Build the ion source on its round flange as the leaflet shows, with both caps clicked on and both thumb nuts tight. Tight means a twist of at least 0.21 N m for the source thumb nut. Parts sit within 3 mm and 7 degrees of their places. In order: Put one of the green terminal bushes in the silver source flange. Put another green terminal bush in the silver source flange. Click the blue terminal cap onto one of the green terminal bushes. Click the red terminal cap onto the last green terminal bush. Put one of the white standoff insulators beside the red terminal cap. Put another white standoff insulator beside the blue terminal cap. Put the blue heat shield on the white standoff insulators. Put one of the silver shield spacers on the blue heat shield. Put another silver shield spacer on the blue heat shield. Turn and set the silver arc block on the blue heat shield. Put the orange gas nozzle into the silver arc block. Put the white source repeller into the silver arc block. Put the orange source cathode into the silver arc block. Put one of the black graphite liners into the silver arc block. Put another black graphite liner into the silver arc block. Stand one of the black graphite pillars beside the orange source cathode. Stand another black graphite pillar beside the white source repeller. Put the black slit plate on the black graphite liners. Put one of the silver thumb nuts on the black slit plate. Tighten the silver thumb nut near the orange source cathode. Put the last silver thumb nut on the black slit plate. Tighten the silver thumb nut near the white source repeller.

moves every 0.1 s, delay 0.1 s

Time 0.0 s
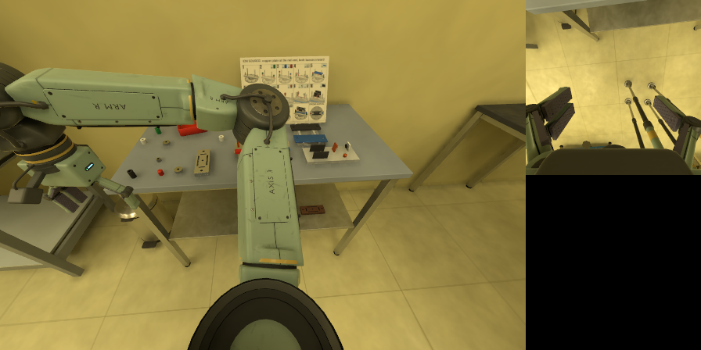C546 R410580307500600500600500497120e495538328 E502545

hold
B503502499
B510506498
B519512497
B528518495
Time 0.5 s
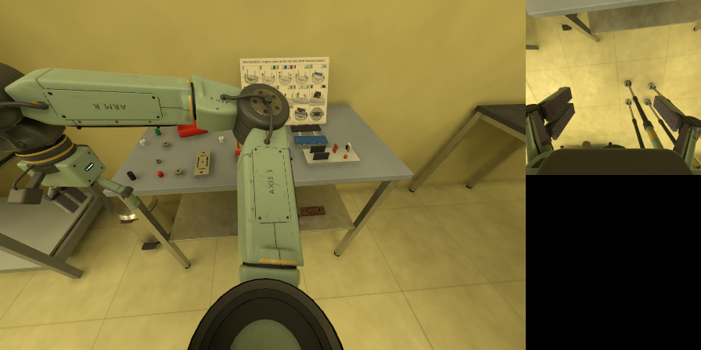C546 R410580307500600501600500497120e496539327 E502545

B537523493
B544527491
B550531490
B552533490
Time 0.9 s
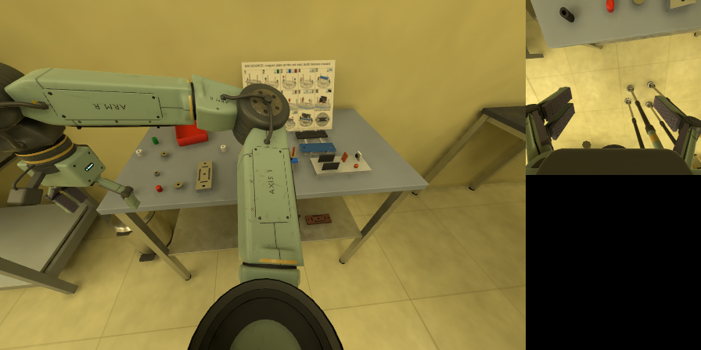C546 R410580307500600500600500497120e496538325 E502545

B556535489
B557535489
B554533490
B551532490
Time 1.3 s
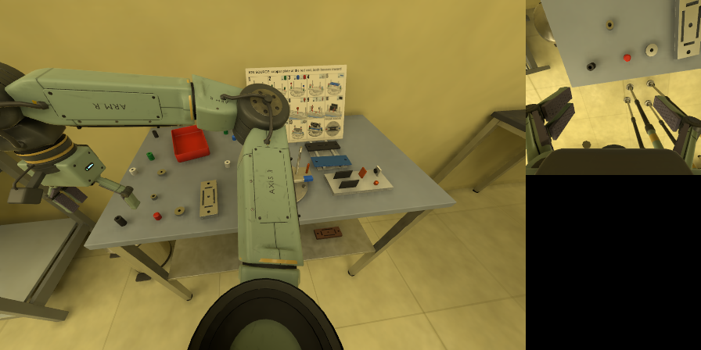C546 R410580307500600500600500497120e497538325 E502545

B546529491
B539525492
B533521493
B525515495
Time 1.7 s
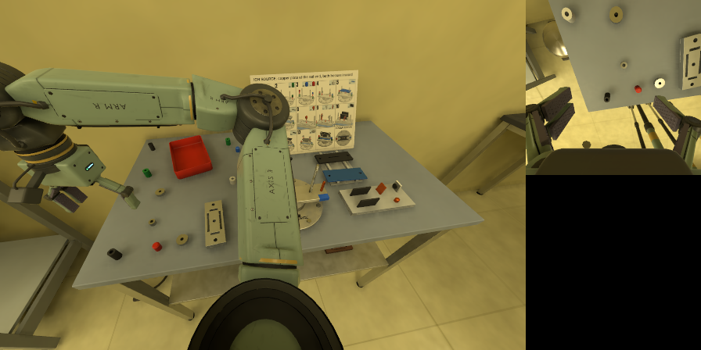C546 R410580307500600500600500497120e496538326 E502545

B516509497
hold
hold
hold
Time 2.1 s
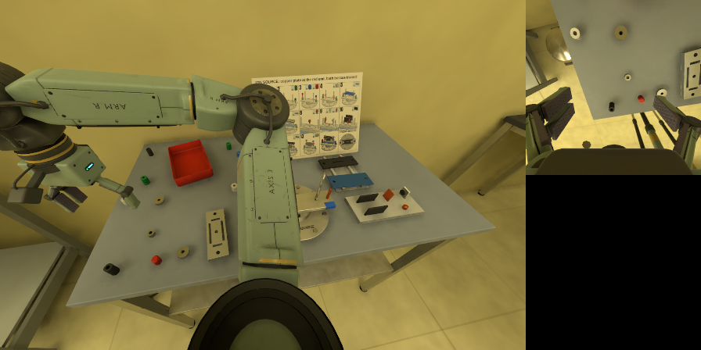C546 R410580307500600500600500497120e495538328 E502545

hold
hold
hold
hold
R499492503
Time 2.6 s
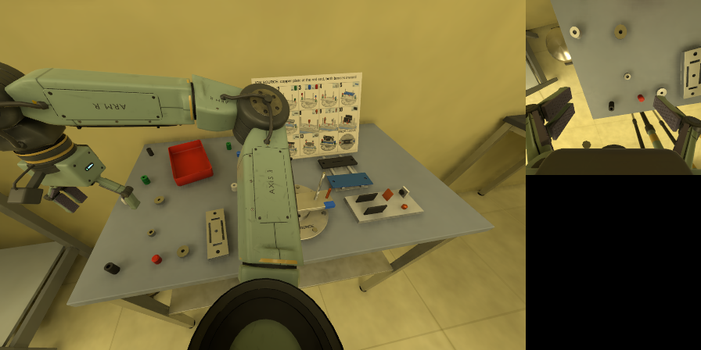C546 R410580307500600500600500497120e495538328 E502545

R497486509500501500460
R493493524500502500460
R488504540500502500460
R486513548500503500460
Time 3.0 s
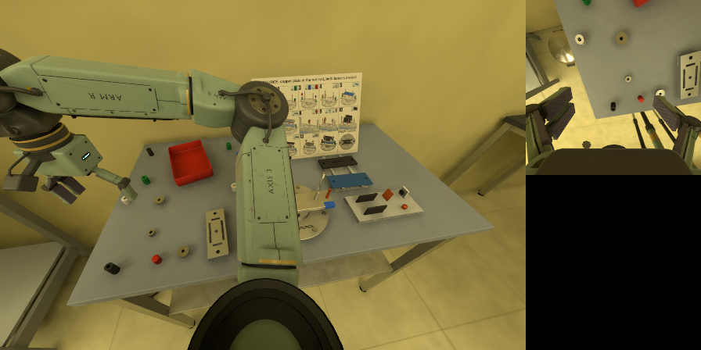C546 R408576312500600500600500495117e494538328 E502545

R486517547500503500460
R486519547501503500460
R486520548501503500460
R486520547501503501460
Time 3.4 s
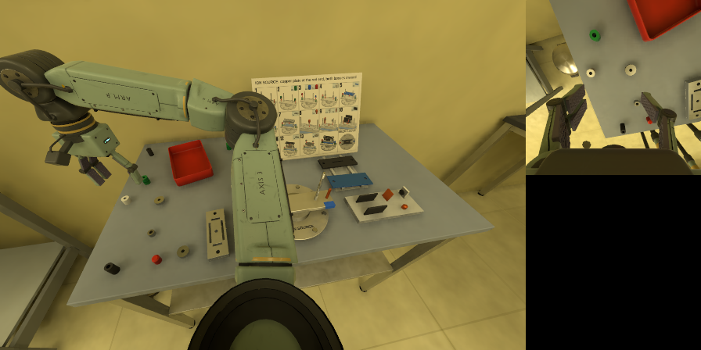C546 R402583332501600499600499491083e489543329 E502545

R486522545501503501464
R489523536
R492523525501501500500
R496518514501501501500
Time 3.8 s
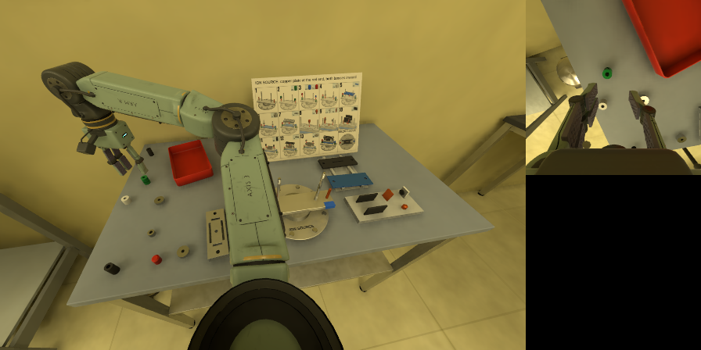C546 R397592351500600499599499487047e482549330 E502545

R498510505
R500504501
hold
hold
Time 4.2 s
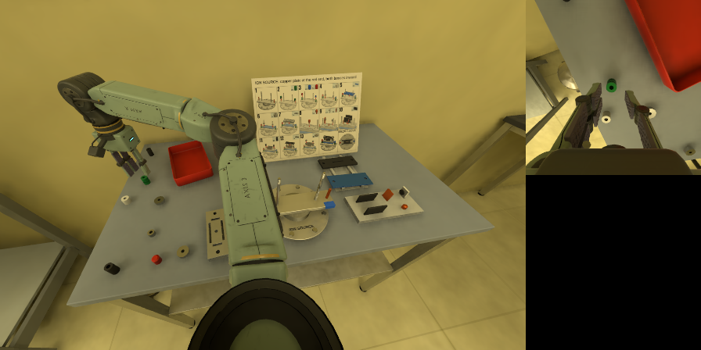C546 R395597355500600500599500487038e481552331 E502545

hold
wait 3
R499506501
R498512502
R498516502
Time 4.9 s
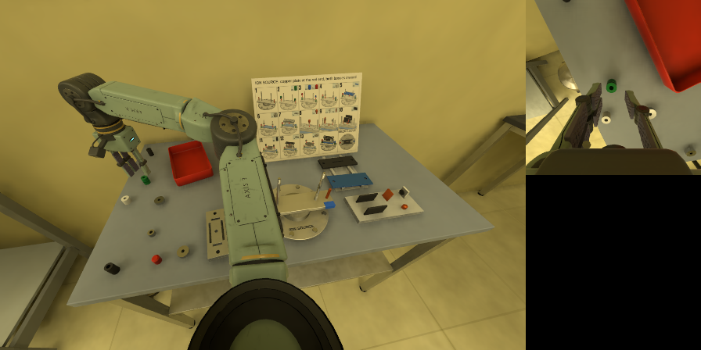C546 R395598355500600500599500487038e482552331 E502545

R498518501
R499516500
R500510500
R500505500
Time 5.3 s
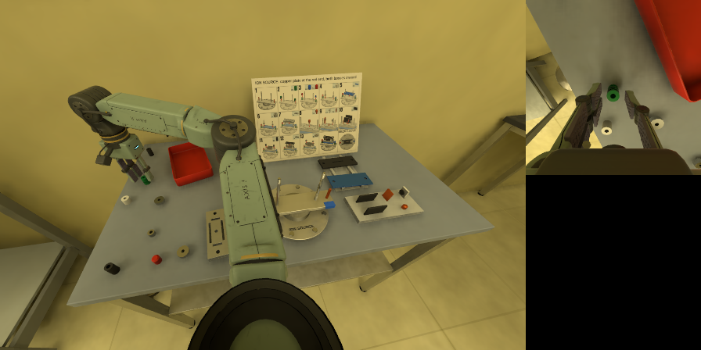C546 R395605355500600500599500487038e481556332 E502545

hold
hold
R500500500500500499476
hold
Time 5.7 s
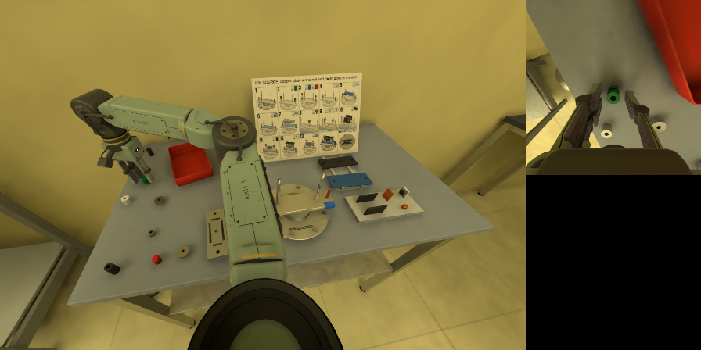C546 R395607355500600500599500487038e482556332 E502545

R500500500500500500500
hold
hold
hold
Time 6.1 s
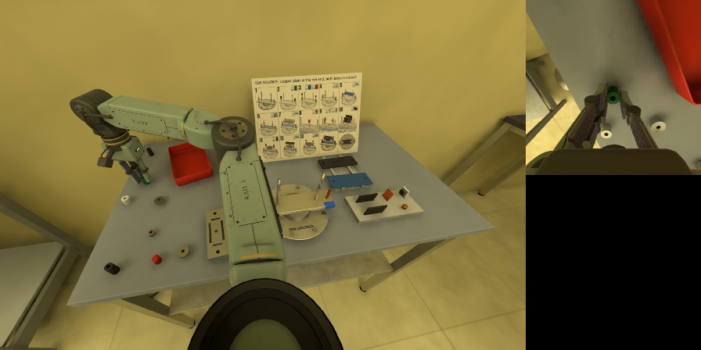C546 R395607355500600500599500487019e481556332 E502545

hold
hold
R500490500
R502478499
R512467496500501500500
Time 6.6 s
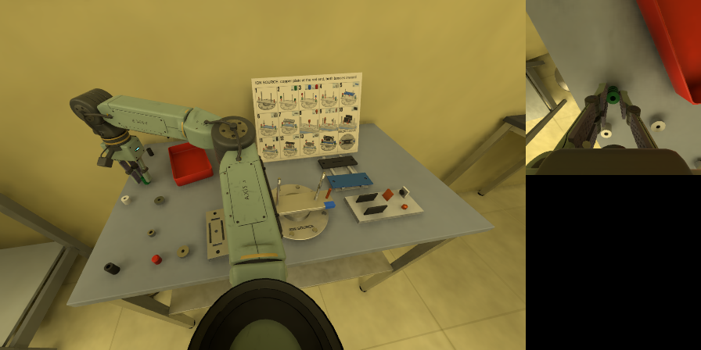C546 R395605355500600500599500486019e481555332 E502545

R523464493500503500500
R537472489500505500500
R547483484499506500500
R552490483499506500500
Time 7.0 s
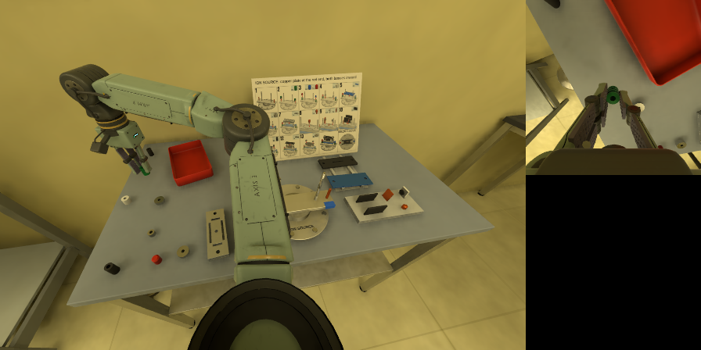C546 R404592352500600501598500482019e491548331 E502545

R553492483499506499500
R553493483499506499500
R552493483499506499500
R552493483498506499500
